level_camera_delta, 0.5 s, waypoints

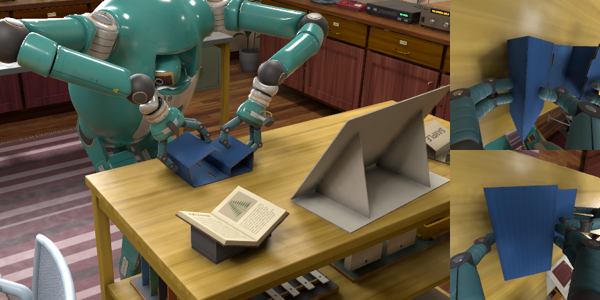R -84 620 1346, 46 83 32, 69 -56 45, 95, tips 0 -56 145, 12 56 146, -12 56 146. L 31 653 1424, -42 86 -29, -72 -51 -47, 35, tips 0 28 127, 12 -24 130, -12 -24 130. Base. Camera 687, 0 41 91, 100 -1 0

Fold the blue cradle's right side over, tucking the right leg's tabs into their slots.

R503521503479499532479t500512501i500491501m500490501 L500508501502499498485t500496501i500502499m500502500 B500500500
